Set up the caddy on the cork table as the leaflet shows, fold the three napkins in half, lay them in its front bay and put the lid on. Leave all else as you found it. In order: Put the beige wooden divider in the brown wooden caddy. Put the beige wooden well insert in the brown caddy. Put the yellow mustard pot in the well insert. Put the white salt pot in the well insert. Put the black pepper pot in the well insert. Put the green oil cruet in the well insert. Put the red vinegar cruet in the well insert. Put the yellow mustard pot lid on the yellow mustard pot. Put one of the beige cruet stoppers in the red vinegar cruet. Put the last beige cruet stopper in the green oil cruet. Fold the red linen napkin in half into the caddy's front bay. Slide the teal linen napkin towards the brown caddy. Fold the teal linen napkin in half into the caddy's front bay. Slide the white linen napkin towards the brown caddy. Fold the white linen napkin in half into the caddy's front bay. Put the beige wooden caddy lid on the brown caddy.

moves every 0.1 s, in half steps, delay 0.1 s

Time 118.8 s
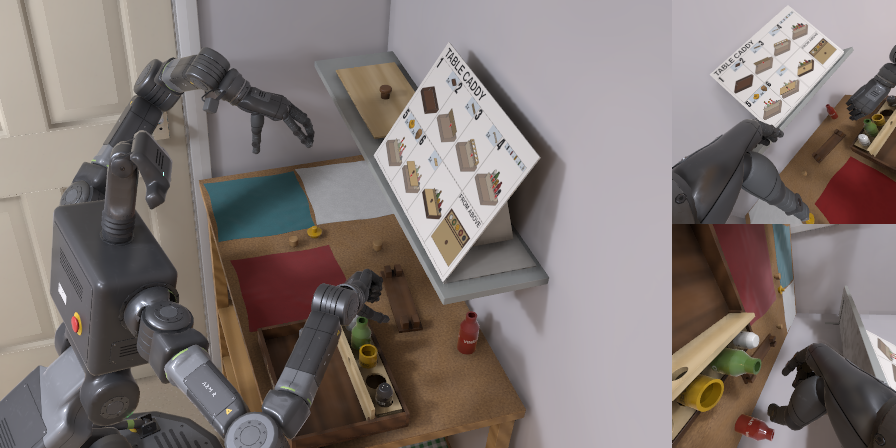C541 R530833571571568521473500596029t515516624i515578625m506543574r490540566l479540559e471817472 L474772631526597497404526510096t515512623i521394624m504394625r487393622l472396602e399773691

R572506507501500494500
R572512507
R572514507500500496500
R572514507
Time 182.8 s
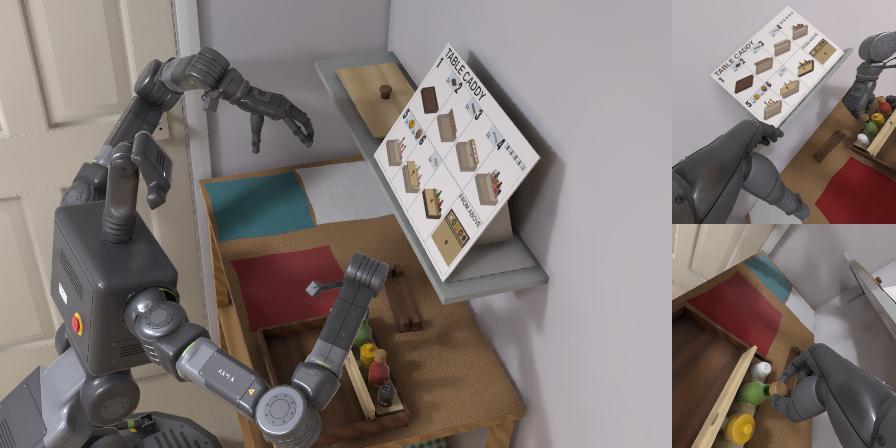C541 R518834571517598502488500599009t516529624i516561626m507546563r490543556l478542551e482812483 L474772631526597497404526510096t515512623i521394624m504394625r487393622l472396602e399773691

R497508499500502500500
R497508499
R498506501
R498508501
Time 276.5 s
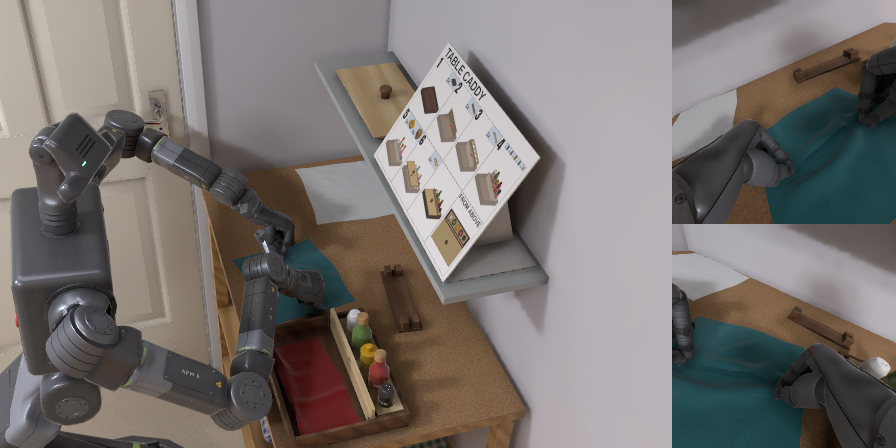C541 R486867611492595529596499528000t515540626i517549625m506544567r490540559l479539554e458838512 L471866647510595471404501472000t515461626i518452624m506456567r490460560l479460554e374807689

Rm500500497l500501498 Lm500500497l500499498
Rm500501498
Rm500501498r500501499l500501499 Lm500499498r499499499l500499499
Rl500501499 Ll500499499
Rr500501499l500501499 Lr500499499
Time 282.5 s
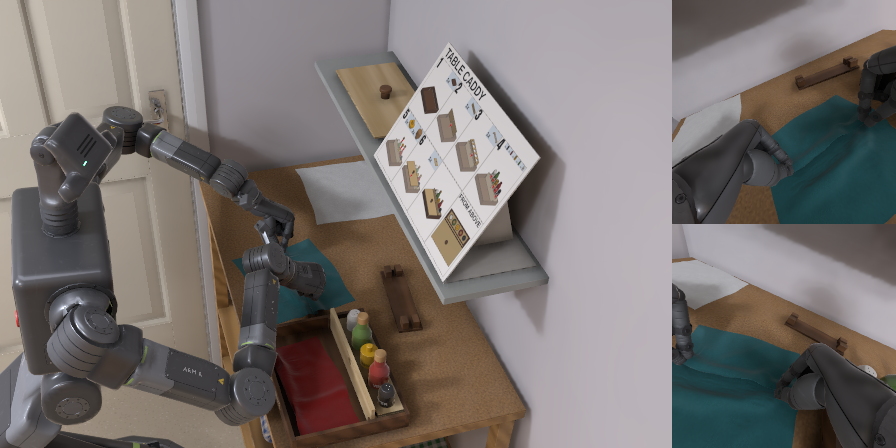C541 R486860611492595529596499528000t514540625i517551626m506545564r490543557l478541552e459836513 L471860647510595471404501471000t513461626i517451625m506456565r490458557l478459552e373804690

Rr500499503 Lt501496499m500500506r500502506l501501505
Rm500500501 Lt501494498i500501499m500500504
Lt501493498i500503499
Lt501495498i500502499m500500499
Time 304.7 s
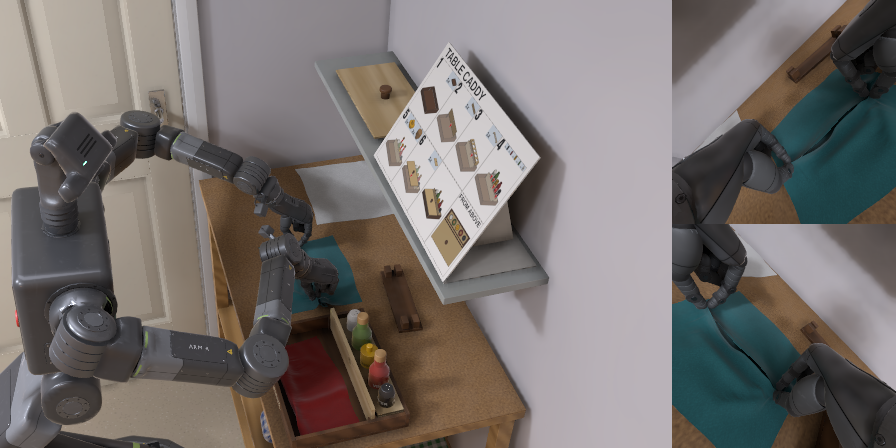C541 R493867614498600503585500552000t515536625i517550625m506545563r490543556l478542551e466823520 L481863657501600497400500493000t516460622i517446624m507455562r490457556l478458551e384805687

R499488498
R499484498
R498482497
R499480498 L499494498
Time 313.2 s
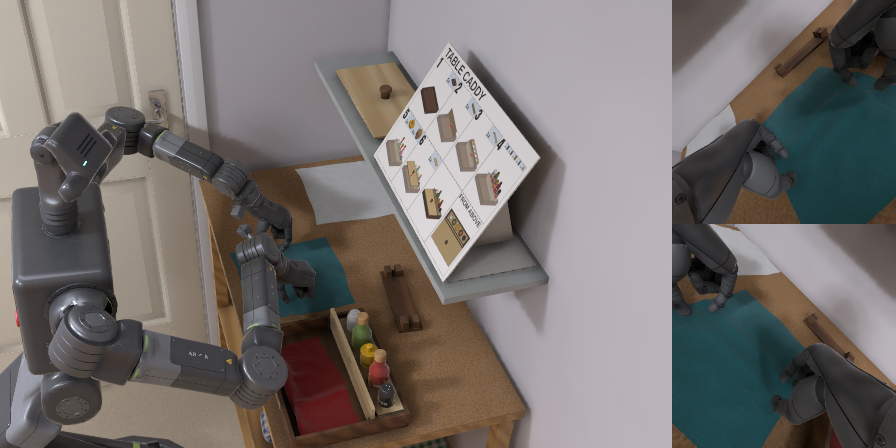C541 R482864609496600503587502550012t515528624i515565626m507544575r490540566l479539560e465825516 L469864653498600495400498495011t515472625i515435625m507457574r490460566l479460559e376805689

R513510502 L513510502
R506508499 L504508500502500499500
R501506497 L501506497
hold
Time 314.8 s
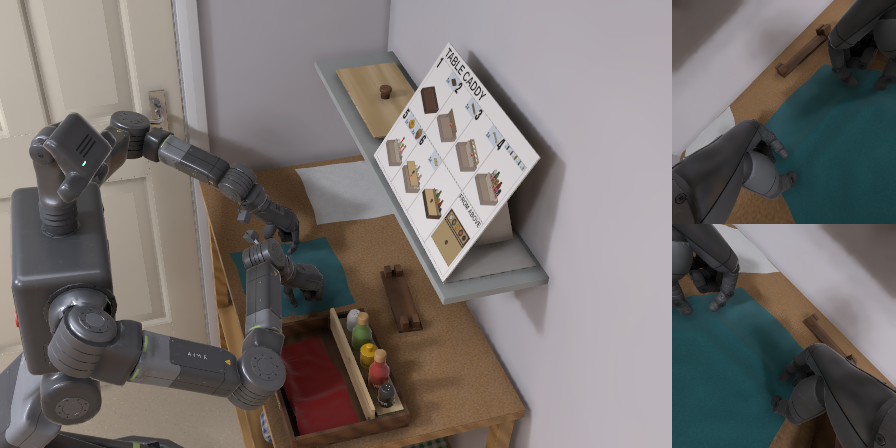C541 R485867610498600503586500550011t515528624i515564624m507544574r490540566l479539560e464826516 L472867653500600496400499496011t515472625i515436626m507457574r490460566l479460559e377807689

Rt501513497i502487497l501500497 Li500498500
Rm500500497r500500497
Ri500496499m500500497r500500497l501501497
Rt500501500i499502501m500500497
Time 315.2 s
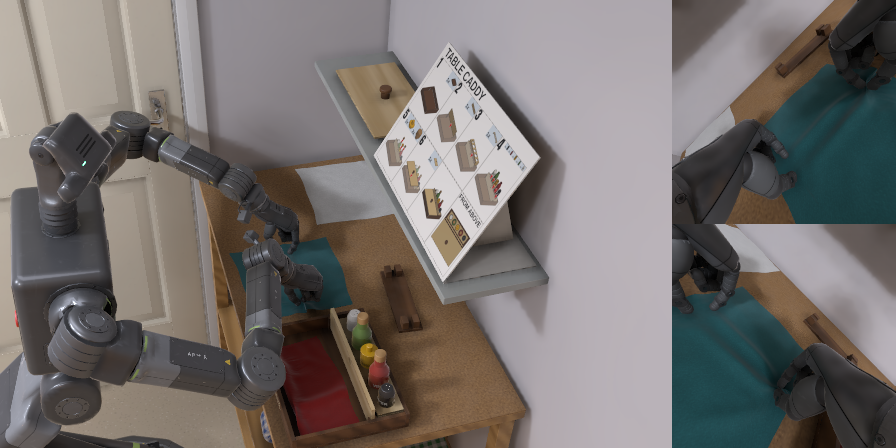C541 R484867610498600503586501550000t516537622i517552622m507544571r490540563l479539557e464827516 L472867653500600496400499496011t515472625i515436625m507457574r490460566l479460559e377807689

Rt500504499i500498500m500500497r500500497l500500498 Lt500494500i500504500
Rt501507498i501495499m500500497r500500497l500500498
R499502498i501494498m500500497l500500498 Li500505500
Rt501508498i501494498m500500497r500501498l500501498 Lt500495500i501506500
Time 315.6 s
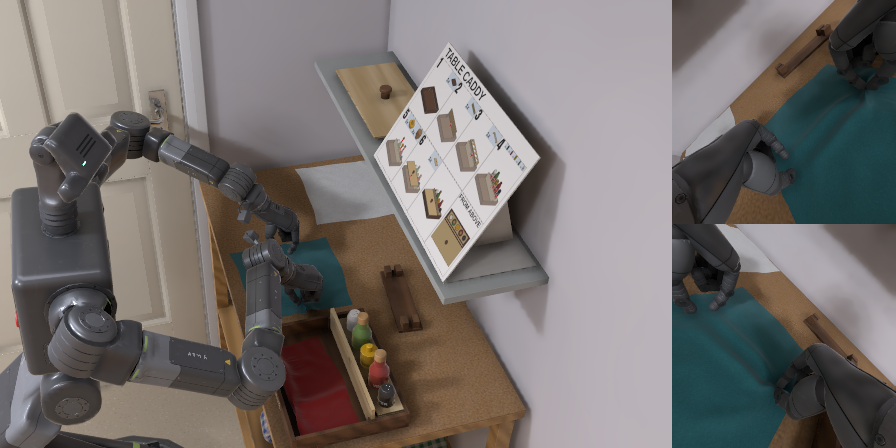C541 R484867610498600503586500550000t516538622i517552623m507544567r490540559l479540553e464827516 L472867653500600496400500496005t515467625i515437626m507457574r490460566l479460559e377807688

Ri501494498m500500497r500501498 Lt500495500i501507500
R499500498m500500497l500501499 Lt500495500i501508499
Rt500509497i501493497m500501498r499501499l500501499 Lt500495500i501507499
L496502498t500495500i501504499
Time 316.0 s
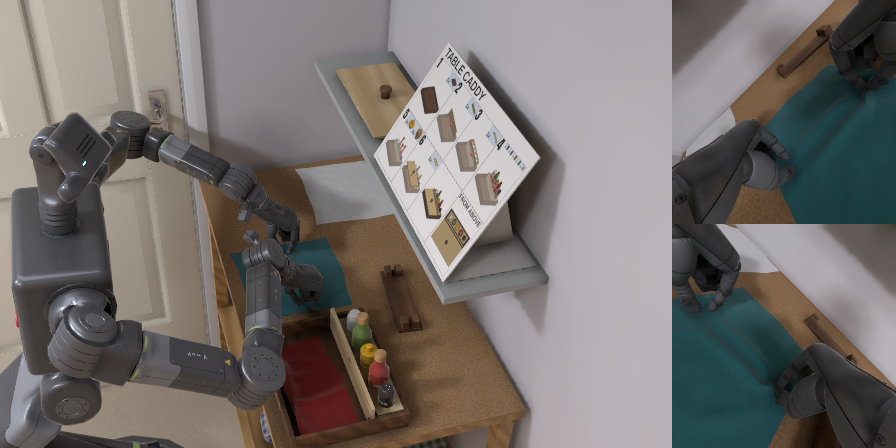C541 R484867610498600503586500550000t516538623i517552623m507545563r490541557l478541552e464827516 L472866653500600496400500496000t515461625i515440627m507457574r490460566l479460559e378807689

Rr500502499 Lt500495500
Lt500494500
L496502498
Lt500498499i501506498
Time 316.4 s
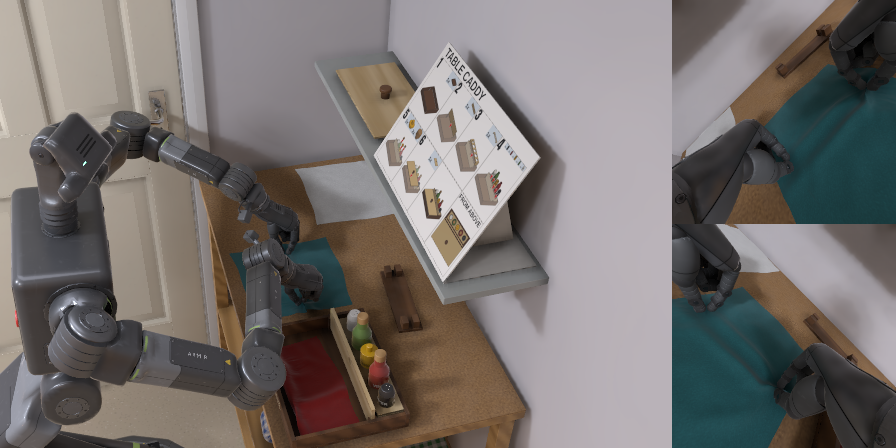C541 R484867610498600503586500550000t516538623i517552623m507545563r490543556l478542551e464827516 L472866653500600496400500496000t515455625i516440627m507457574r490460566l479460559e378807689

Lt501493497i502514496m500500499r500500499l500500499
Lt501488495i503518494m500500497r500500497l500500497
Lt501486495i503518494
Lt501486495m500500497r500500497l501499497
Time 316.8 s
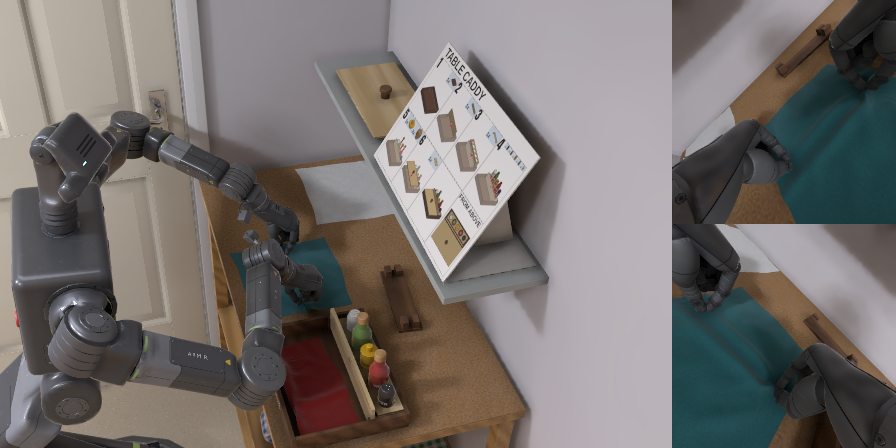C541 R484867610498600503586500550000t516538623i517552623m507545563r490543556l478542551e464827516 L472867653500600496400499496000t515454624i517445626m507457572r490460563l479460557e377807689

Li502517494m500500497r500500497l501499498
Rt501509497 L498502497m500500497l501499498
Lm500500497r500500497l500500498
Lm500500497l500500498
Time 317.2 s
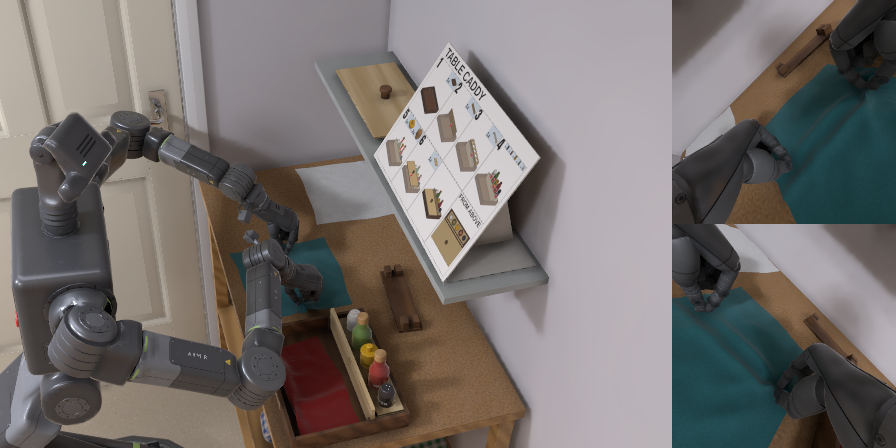C541 R484867610498600503586500550000t516538623i517552623m507545563r490543556l478542551e464827516 L472867653500600496400499496000t515455625i517445626m507457568r490460560l479459554e377807689

Lm500500497r500499497l500500498
Lm500500497l500499498
Lr500499498
Lm500499498r500499498l500499499
Lr500499499
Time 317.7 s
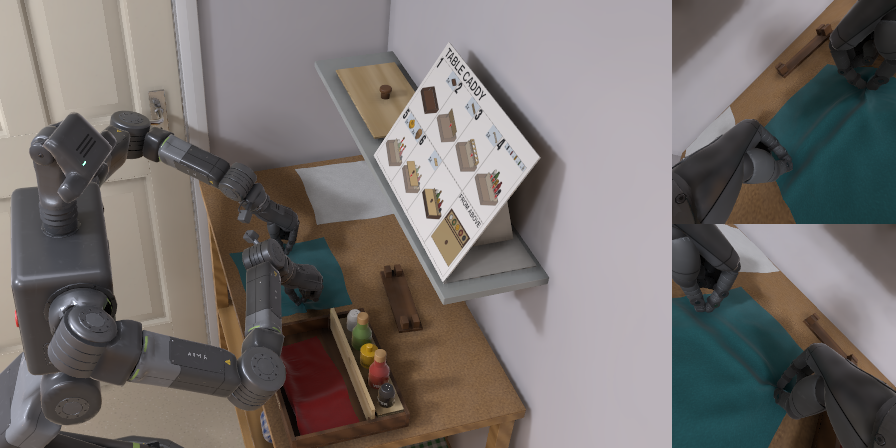C541 R484867610498600503586500550000t516538623i517552623m507545563r490543556l478542551e464827516 L472867653500600496400499496000t515455625i517445626m507456563r490459557l478458551e378807689

hold
L496496498t501492497i501510496m500500502r500500501l501501501
L496490498t500506499i499499498m500500506r500499504l501502503
L496486498t500517500i498489499m500502508r500501505l501503506
L499486498501500497500t500517500i498488500m500501505r500502505l500502506
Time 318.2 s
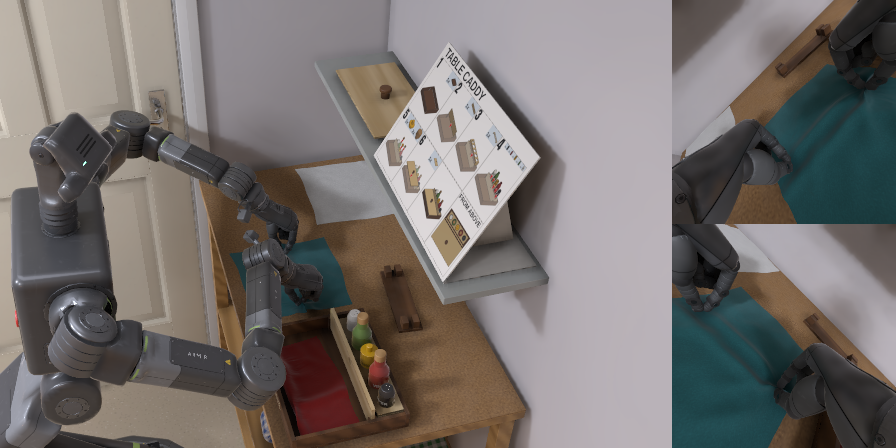C541 R484867610498600503586500550000t516538623i517552623m507545563r490543556l478542551e464827516 L471865653499600496400499496000t515460624i516443625m507456569r490458560l479460555e377806689

L496490498m500500502r500503504
L495494496501500494500m500500502r500501503l500500503
L494496494
L492496495500500496500m499500502
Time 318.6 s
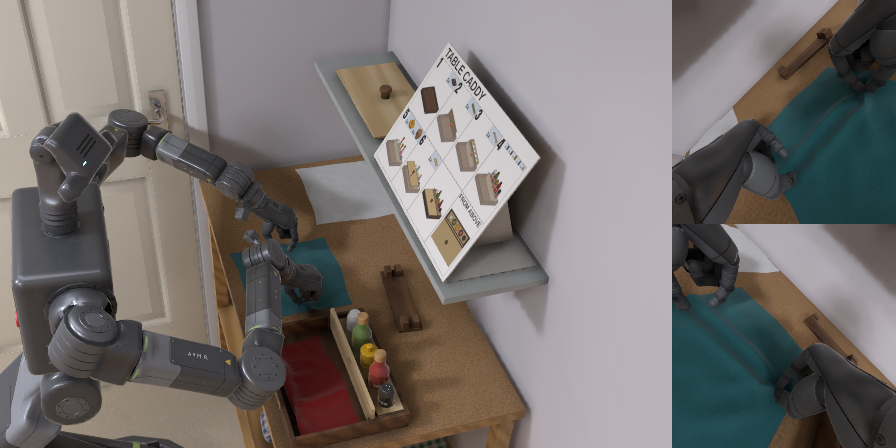C541 R484867610498600503586500550000t516538623i517552623m507545563r490543556l478542551e464827516 L471864653502600497400501496013t515473625i515434626m507457572r490461564l479461559e376806689

L493498497500502496500m499499502r500499501
L494502499r500499501
L496504498501500497500m500500501
L498506497
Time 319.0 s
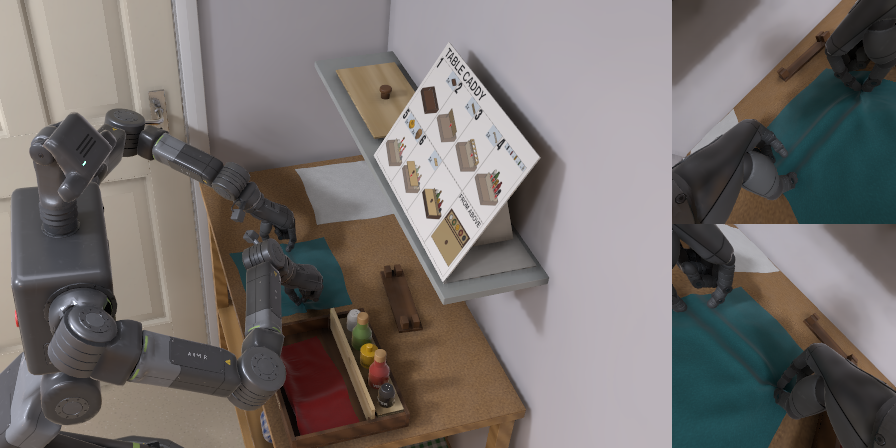C541 R484867610498600503586500550000t516538623i517552623m507545563r490543556l478542551e464827516 L470865653504600497400504496014t515473625i515433626m506456574r490460566l479461560e374806689

L498506497
L499506498
L499504498
L499504498
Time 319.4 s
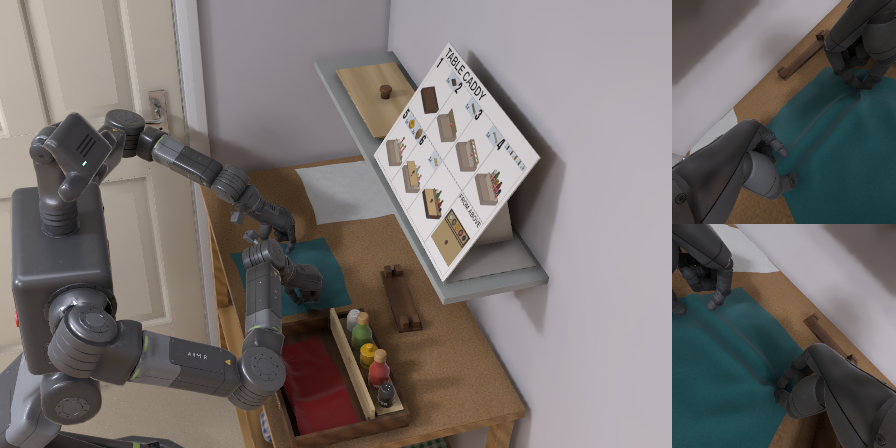C541 R484867610498600503586500550000t516538623i517552623m507545563r490543556l478542551e464827516 L470866653504600497400504496014t515473625i515433626m506457574r490460566l479461560e374806689

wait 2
Lt500494500i500506500
hold
Li501506500
Lt500493500i501506500
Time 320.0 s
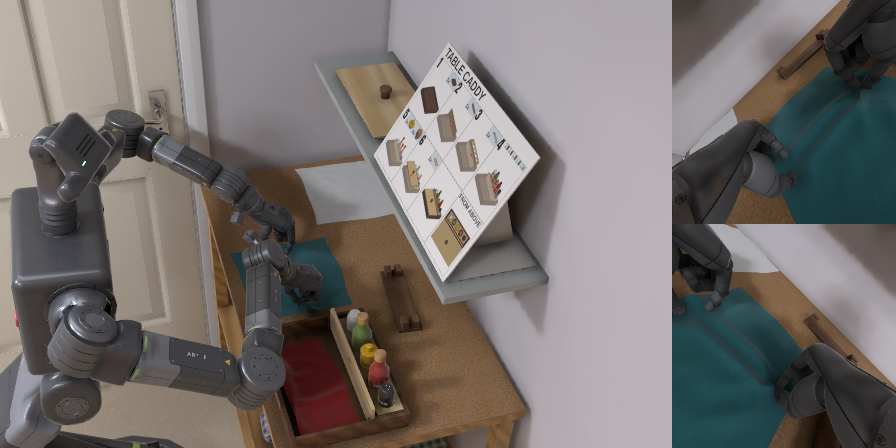C541 R484867610498600503586500550000t516538623i517553623m507545563r490543556l478542551e464827516 L470866653504600497400504496010t515472625i515438626m506457574r490460566l479461560e374806689

L502502499t501492499i501506500
Lt500491499i500506500
L502500499t500490499i500506500
Lt500491499i501506499
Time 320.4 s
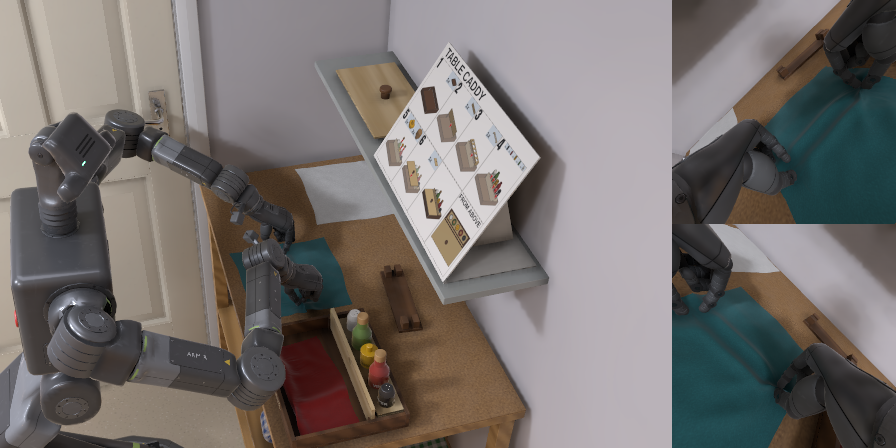C541 R484867610498600503586500550000t516538623i517553623m507545563r490543556l478542551e464827516 L470866653504600497400504496004t515469625i516444626m506457574r490460566l479461560e374806689

Lt500492499i501507498
L499500498t500494500
L499502498t500493499
Lt500492499
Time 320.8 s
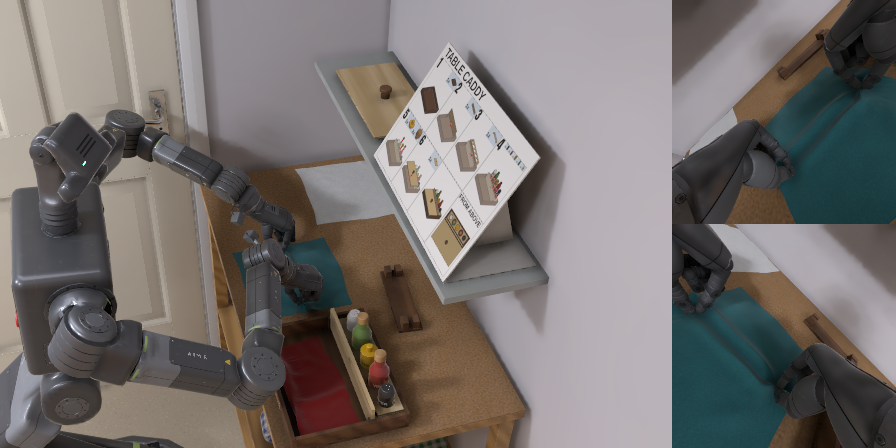C541 R484867610498600503586500550000t516538623i517553623m507545563r490543556l478542551e464827516 L470866653504600497400504496000t515462625i517450625m506457574r490460566l479461560e374806689

Lt500491499
hold
L502502499
L502500499t501489497i501503499
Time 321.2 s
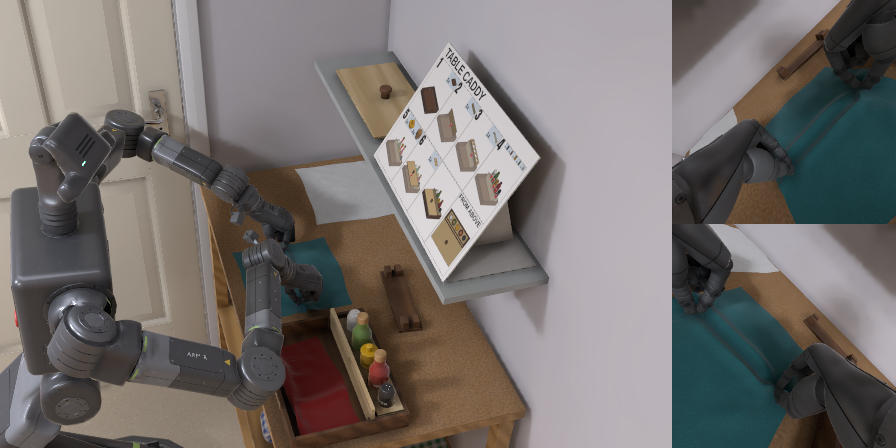C541 R484867610498600503586500550000t516538623i517553623m507545563r490543556l478542551e464827516 L470866653504600497400504496000t514460626i517448626m506456574r490460566l479461560e374806689

Lt501484495i501508497m500500498r500500498l500499498
Lt502479493i502514494m500500497r500500497l501500497
Lt502480493i503516494m500500497l501500497
Lm500500497r500500497l501499497
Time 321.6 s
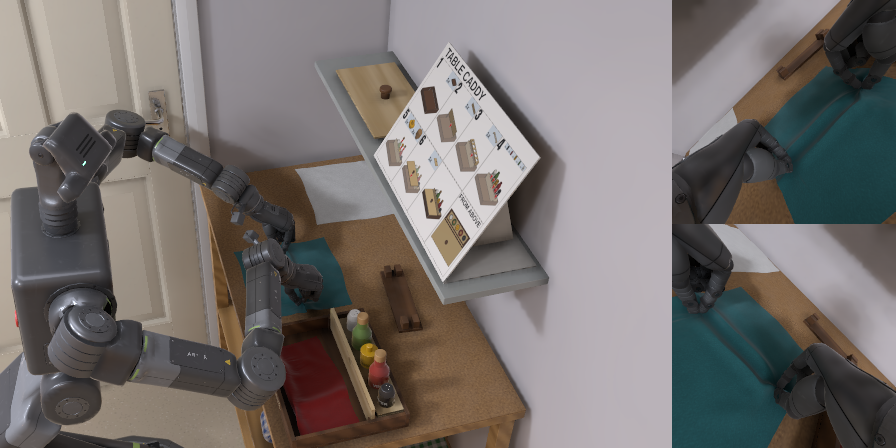C541 R484867610498600503586500550000t516538623i517553623m507545563r490543556l478542551e464827516 L470867653504600497400504496000t514456625i516447626m506456572r490460563l479461558e374806689

Lm500500497r500500497l501500497
L499498498m500500497l500500498
L499500498m500500497r500500497l500500498
Lm500500497l500500498
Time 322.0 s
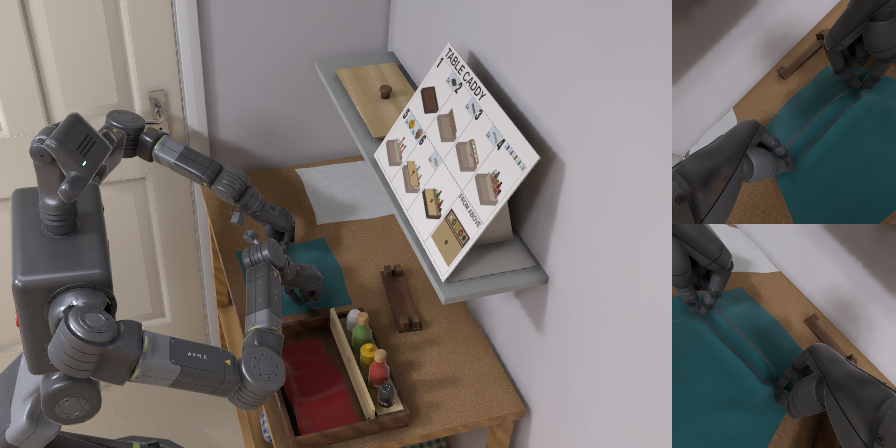C541 R484867610498600503586500550000t516538623i517553623m507545563r490543556l478542551e464827516 L470867653504600497400504496000t514455625i519447626m506456569r491460560l479461555e374806689

L499502498m500500497r500499497l500499498
Lm500500497l500499498
Lm500500497
Li500517493r499499499l500499499
Lm500499497
hold
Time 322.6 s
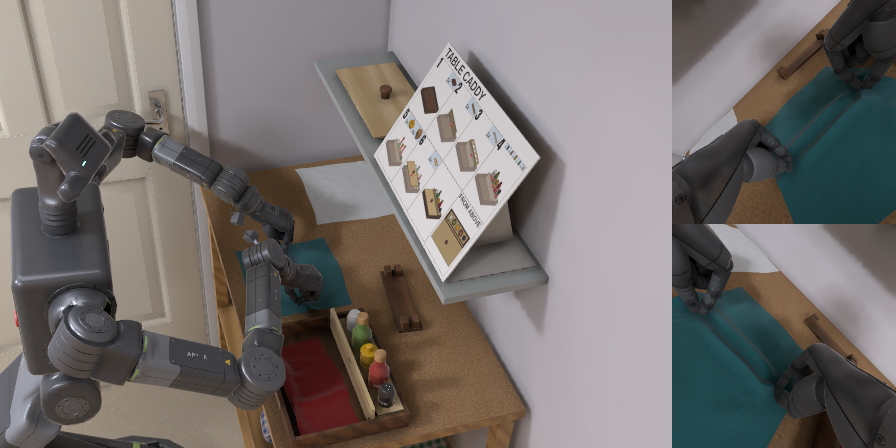C541 R484867610498600503586500550000t516538623i517553623m507545563r490543556l478542551e464827516 L470867653505600497400504496000t514455625i518447626m506455564r490458556l478459551e374806689

L499496498t502487495i500514494m501500500r500499500
L499488498t502500499i499503498m500500502r500501504l500500503
L503482501t502514499i498491499m500504507r500501508l501503505
L507478500499500503500t502516499i498487499m500501506r500501505l500502504
L515482502500500507500i498488500r500500503
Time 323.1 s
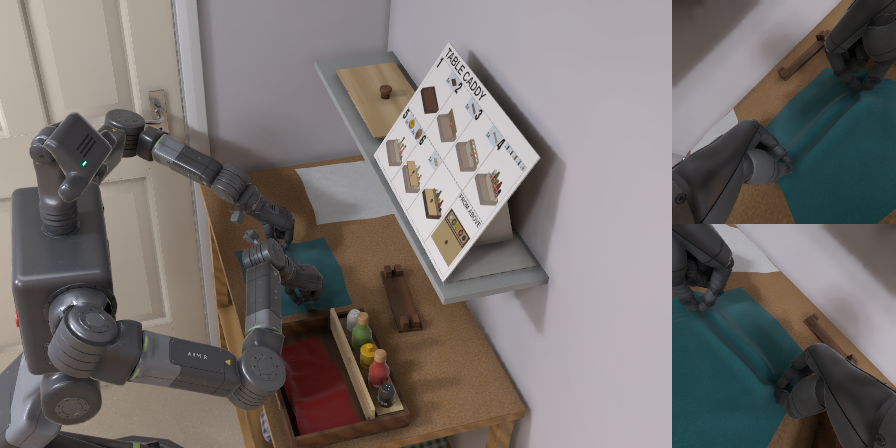C541 R484867610498600503586500550000t516538623i517553623m507545563r490543556l478542551e464827516 L470865653504600497400504496000t515462625i516443625m506457568r490460562l479461555e375806689

L524486504501500509500m500500502r500500502l500500502
L529492505502500511500m500500502
L532496506500500512500i500499500m500500502r500500502
L529500505500500512500m500500502r500500502l501500502
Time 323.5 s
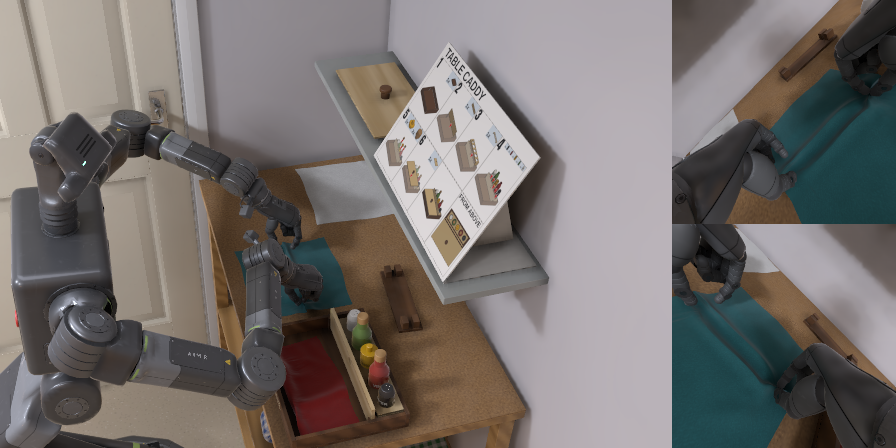C541 R484867610498600503586500550000t516538623i517553623m507545563r490543556l478542551e464827516 L475863654498600497400498496012t515472624i515434625m507457571r490460564l478461557e381806688

L526504505499500510500m500500502
L521508503501500509500m500500502
L517510501500500507500
L510510501
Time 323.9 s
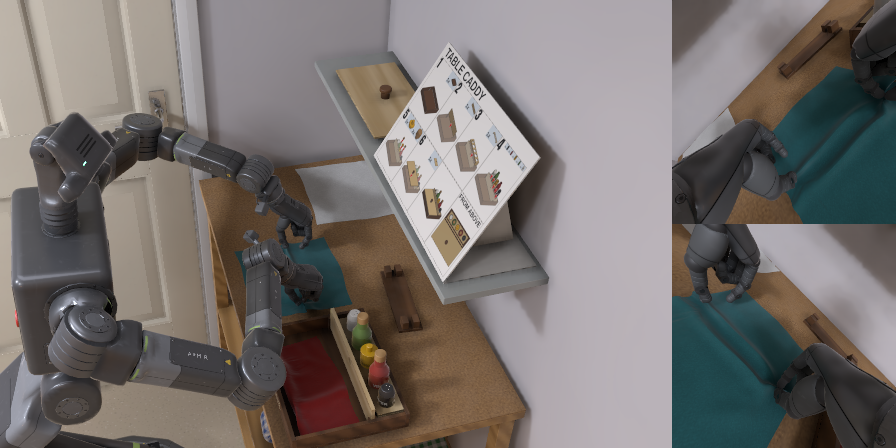C541 R484867610498600503586500550000t516538623i517553623m507545563r490543556l478542551e464827516 L479864655491600496401491496013t515472624i515433625m507457574r490460566l479461559e387807686

L504508500
L500506500
hold
hold
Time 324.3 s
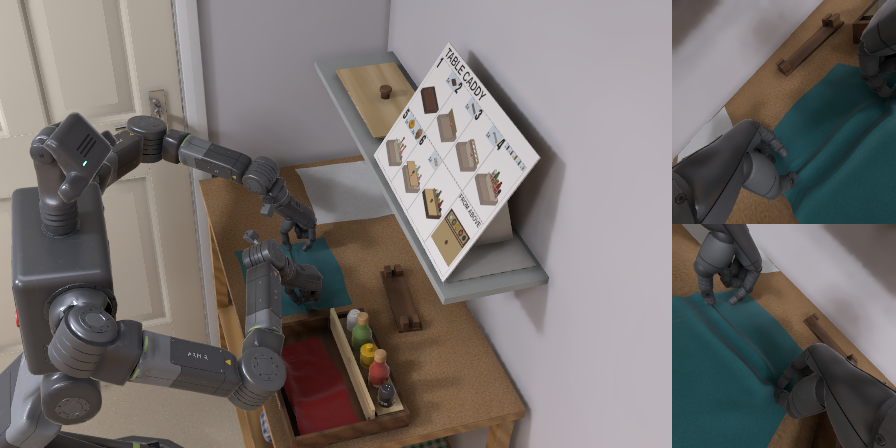C541 R484867610498600503586500550000t516538623i517553623m507545563r490543556l478542551e464827516 L480866656490599496401489496013t515473624i515433625m507457574r490460566l479461559e388808686

hold
L499500498t501495499i501504499r500500499
L499504498t501490498i501510498m500500497r500500497l500500498
Lt501486496i502513496
Lt501490497m500500497r500500497l501500497
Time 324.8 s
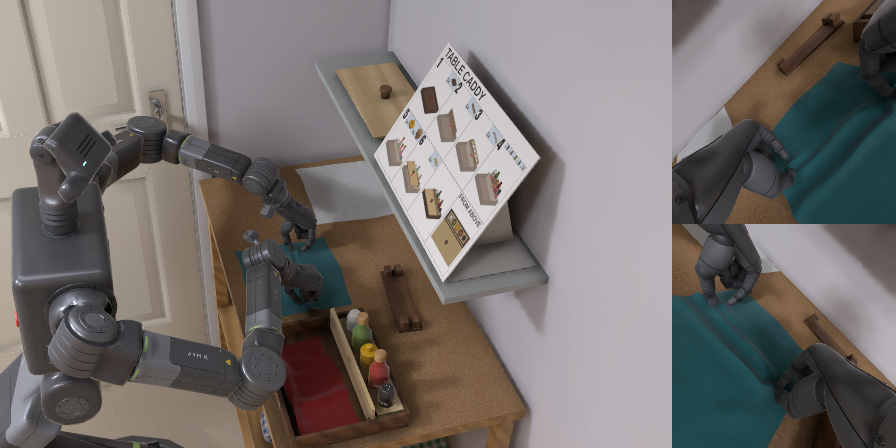C541 R484867610498600503586500550000t516538623i517553623m507545563r490543556l478542551e464827516 L481867656490599496401490496003t516466623i516439624m507457572r490460564l479461558e388808685

L502500499t500497500i500503500m500500497r500500497
L506500499t499513504i498489504m500500502r500500502l500500502
L512500500t499513503i498488503m500501503r500500502
L515502502i498486503r500500503
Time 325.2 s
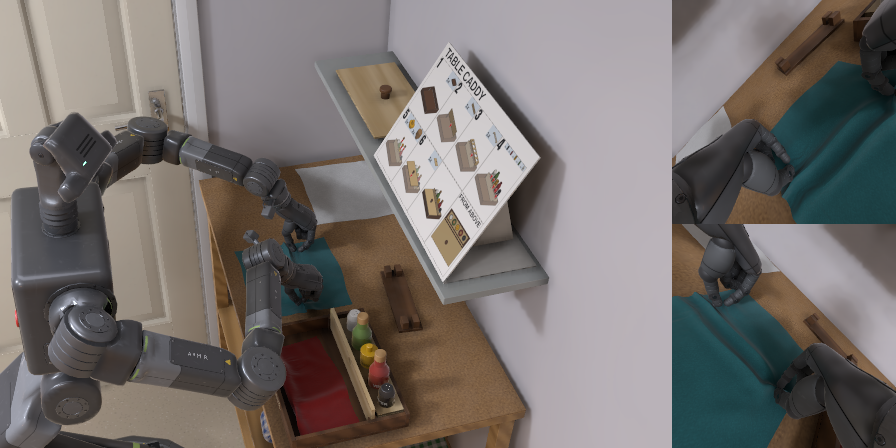C541 R484867610498600503586500550000t516538623i517553623m507545563r490543556l478542551e464827516 L481867656490599496401490496003t515468624i516444623m507457572r490460564l479461558e389808685

L518502503i498486503m499500502r500500502l500500502
L519502505i498485503l500500501
L517502504i498483504m500499501
L512502504i498483503
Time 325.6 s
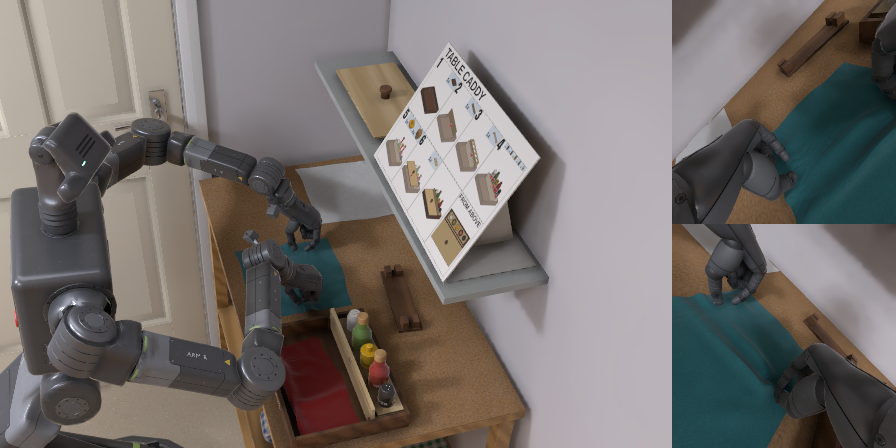C541 R484867610498600503586500550000t516538623i517553623m507545563r490543556l478542551e464827516 L485867657490599496401490496009t515472624i516440623m506457574r490460566l478461560e392809684

L508502502i497482503
Li497482503
L502504499
Li497484502
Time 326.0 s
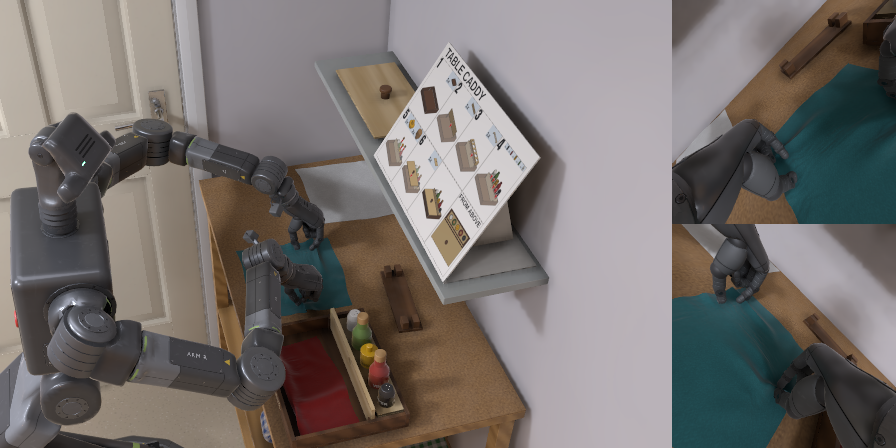C541 R484867610498600503586500550000t516538623i517553623m507545563r490543556l478542551e464827516 L485866657490599496401490496012t515473624i515436625m507456574r490460566l478461560e392809684

Li497484502
L500504500
L500496500i498484502
L500488500
L493484497502500499500
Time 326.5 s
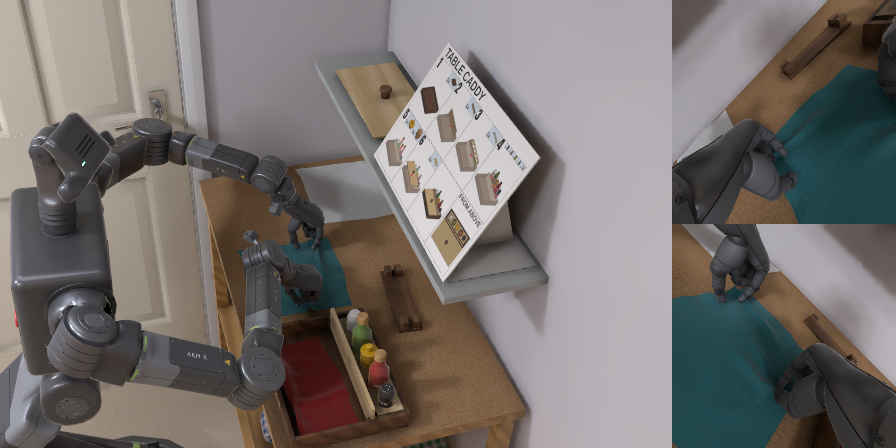C541 R484867610498600503586500550000t516538623i517553623m507545563r490543556l478542551e464827516 L485865657490599496401490496018t515473624i514423627m507456574r490460566l478461560e392808684

L484484493500500496500i499497499
L473486491500500493500i501508499
L466492491501500490500i502513498
L464498487501500490500
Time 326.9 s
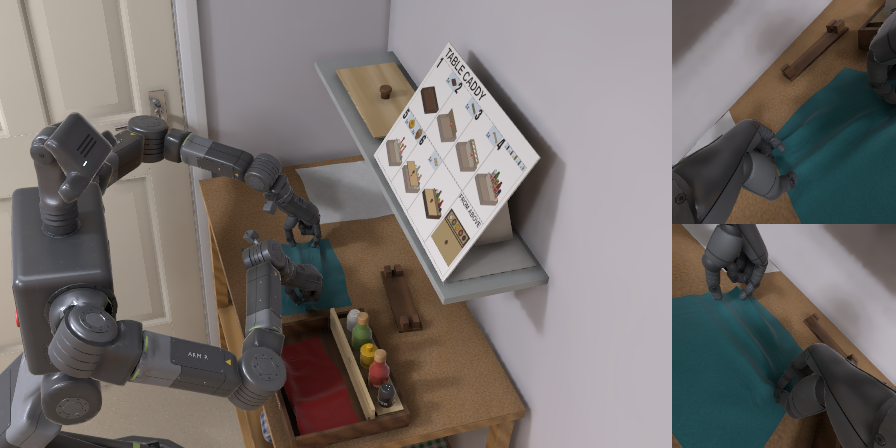C541 R484867610498600503586500550000t516538623i517553623m507545563r490543556l478542551e464827516 L481863656494600496400494496016t515473624i514427626m507456574r490460566l478461560e387807686

L465502489501500490500i501507499
L469504491499500491500
L474506492500500493500
L481508493500500496500
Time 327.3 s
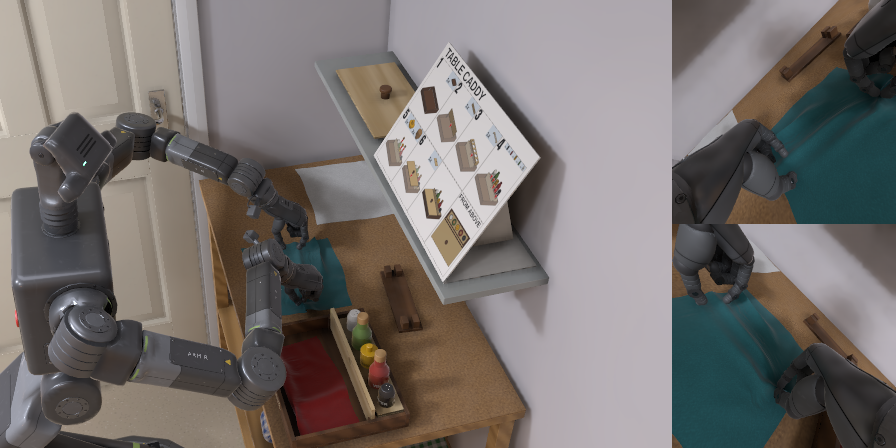C541 R484867610498600503586500550000t516538623i517553623m507545563r490543556l478542551e464827516 L476864654500600497400500496013t515473624i515434625m507456574r490460566l478461560e380807688

L488510496501500497500
L496508498
L499506498
hold
